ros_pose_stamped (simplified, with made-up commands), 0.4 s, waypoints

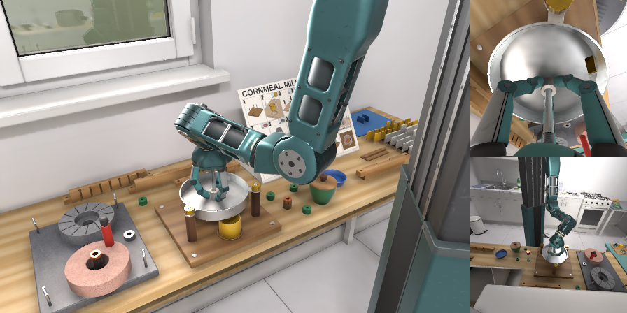R 343 -211 75, 0 0 -100, 26 97 0, 20, tips 0 -18 151, 16 9 152, -15 9 152. Base. Camera 140 552 633, 16 -85 -50, -98 -18 -2
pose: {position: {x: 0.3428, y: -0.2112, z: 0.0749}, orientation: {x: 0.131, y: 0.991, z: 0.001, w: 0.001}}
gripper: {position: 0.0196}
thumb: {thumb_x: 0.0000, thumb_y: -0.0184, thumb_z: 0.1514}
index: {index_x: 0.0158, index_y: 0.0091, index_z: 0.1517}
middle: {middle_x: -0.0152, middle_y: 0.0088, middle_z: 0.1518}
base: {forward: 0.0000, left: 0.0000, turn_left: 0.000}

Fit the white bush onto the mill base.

pose: {position: {x: 0.3429, y: -0.2113, z: 0.0737}, orientation: {x: 0.131, y: 0.991, z: 0.001, w: 0.001}}
gripper: {position: 0.0269}
thumb: {thumb_x: 0.0000, thumb_y: -0.0228, thumb_z: 0.1516}
index: {index_x: 0.0198, index_y: 0.0115, index_z: 0.1520}
middle: {middle_x: -0.0189, middle_y: 0.0110, middle_z: 0.1520}
